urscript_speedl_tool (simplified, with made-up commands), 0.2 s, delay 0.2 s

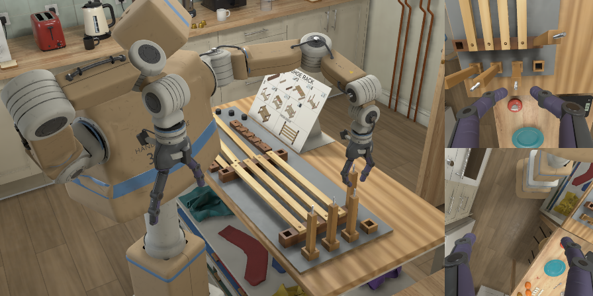R -122 635 827, 0 100 0, 60 0 80, 126, tips 0 -74 146, 0 74 147. L 365 922 1259, 0 100 0, 88 0 47, 33, tips 0 25 146, 0 -25 146. Base. Camera 1161, -3 53 85, 100 5 0

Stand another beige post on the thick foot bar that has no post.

right: speedl(in_tool([0.003, 0.004, -0.001, 0.00, 0.00, 0.00]), a=5)
right: rq_move(0)
right: set_thumb([0.000, 0.000, 0.000])
right: set_index([0.000, 0.000, 0.000])
left: speedl(in_tool([0.002, 0.003, 0.001, 0.00, 0.00, 0.00]), a=5)
left: rq_move(187)
left: set_thumb([0.000, 0.000, 0.000])
left: set_index([0.000, 0.000, 0.000])
set_base([0.000, 0.000, 0.00])
